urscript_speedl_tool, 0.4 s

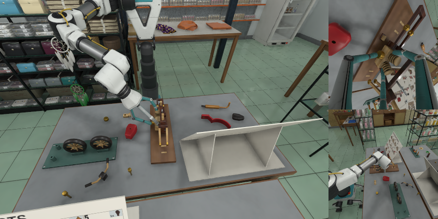R -46 533 475, 53 84 5, 84 -54 10, 57, tips 0 -27 200, 35 19 200, -33 19 200. Base. Camera 1411, 0 69 72, 100 0 0

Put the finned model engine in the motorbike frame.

speedl(in_tool([0.000, 0.000, 0.000, 0.00, 0.00, 0.00]), a=5)
rq_move(133)
set_thumb([0.000, 0.000, 0.000])
set_index([0.106, 0.032, 0.012])
set_middle([-0.109, 0.032, 0.012])
set_base([0.000, 0.000, 0.000])
